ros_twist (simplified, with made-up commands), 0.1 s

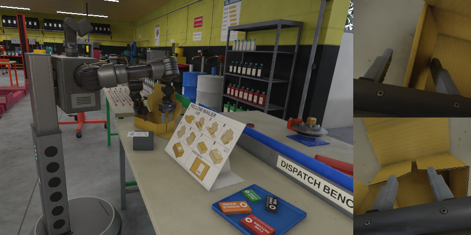R 561 -179 886, 1 0 -100, -99 -16 -1, 51. L 532 54 839, 44 14 -89, 19 -98 -6, 64. Base. Camera -288 -1354 1327, 60 75 -28, 79 -61 5

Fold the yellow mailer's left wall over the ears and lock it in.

right_twist: {linear: {x: 0.000, y: 0.000, z: 0.000}, angular: {x: 0.00, y: 0.00, z: 0.00}}
right_gripper: {position: 0.052}
left_twist: {linear: {x: -0.003, y: -0.005, z: 0.002}, angular: {x: 0.00, y: 0.00, z: 0.00}}
left_gripper: {position: 0.024}
cmd_vel: {linear: {x: 0.000, y: 0.000}, angular: {z: 0.00}}
